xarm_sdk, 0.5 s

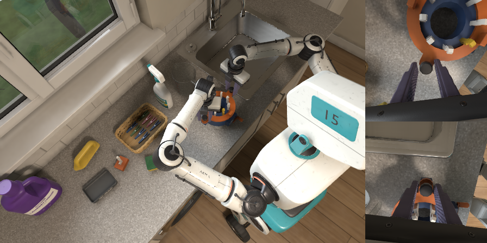R 479 -83 112, 0 0 -100, -99 -11 0, 35. L 443 110 113, 0 0 -100, -70 -71 0, 35. Base. Camera 39 439 1211, 37 -20 -91, -60 -79 -8
right.set_servo_cartesian([478.9, -83.2, 111.6, -179.9, 0.1, -83.8])
right.set_gripper_position(235)
left.set_servo_cartesian([443.4, 110.4, 112.8, -179.9, 0.0, -44.7])
left.set_gripper_position(235)
base.move(0.0, 0.0, 0.0)

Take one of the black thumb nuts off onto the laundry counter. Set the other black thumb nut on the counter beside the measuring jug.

right.set_servo_cartesian([479.0, -83.3, 112.1, -180.0, 0.0, -147.1])
left.set_servo_cartesian([443.3, 110.5, 111.9, -180.2, 0.2, -105.7])
